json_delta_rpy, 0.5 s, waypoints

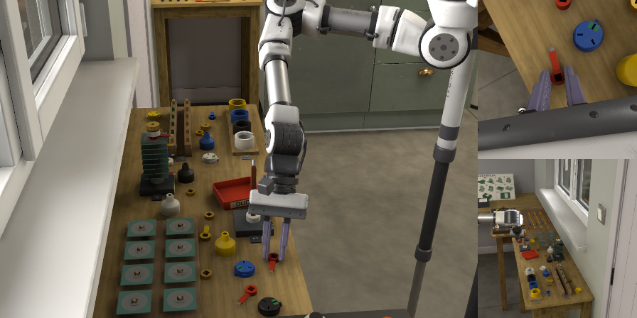R 650 295 16, 13 48 -87, 96 -27 0, 20. Base. Camera 795 1219 737, -7 -87 -48, -100 8 0

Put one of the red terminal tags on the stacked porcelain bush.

{"arm": {"position": {"x": 0.3, "y": 0.1, "z": 29.7}, "rotation": {"roll": 0.1, "pitch": 0.5, "yaw": 6.2}, "grip": 0.09}}
